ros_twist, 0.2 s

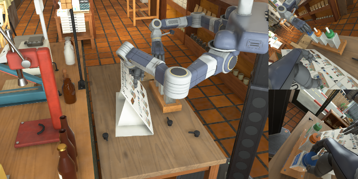R 451 -113 173, 0 0 -100, -48 88 0, 38, tips 15 20 124, 24 72 125, 6 73 125, -10 41 62, -21 39 55. L 459 224 225, 0 0 -100, -7 100 0, 60, tips 15 -9 125, 24 -84 126, 7 -84 126, -10 -40 66, -21 -39 60. Base. Camera 34 1259 861, 34 -78 -52, -92 -39 -2

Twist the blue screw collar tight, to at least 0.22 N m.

right_twist: {linear: {x: -0.004, y: -0.003, z: -0.002}, angular: {x: -0.01, y: 0.03, z: -1.73}}
right_gripper: {position: 0.024}
right_thumb: {thumb_x: 0.000, thumb_y: 0.000, thumb_z: 0.000}
right_index: {index_x: 0.000, index_y: 0.000, index_z: 0.000}
right_middle: {middle_x: 0.000, middle_y: 0.000, middle_z: 0.000}
right_ring: {ring_x: 0.001, ring_y: -0.001, ring_z: -0.013}
right_little: {little_x: -0.003, little_y: 0.000, little_z: -0.008}
left_twist: {linear: {x: -0.002, y: -0.002, z: 0.001}, angular: {x: 0.00, y: 0.00, z: 0.00}}
left_gripper: {position: 0.060}
left_thumb: {thumb_x: 0.000, thumb_y: 0.000, thumb_z: 0.000}
left_index: {index_x: 0.000, index_y: 0.000, index_z: 0.000}
left_middle: {middle_x: 0.000, middle_y: 0.000, middle_z: 0.000}
left_ring: {ring_x: 0.000, ring_y: 0.000, ring_z: 0.000}
left_little: {little_x: 0.000, little_y: 0.000, little_z: 0.000}
cmd_vel: {linear: {x: 0.000, y: 0.000}, angular: {z: 0.00}}
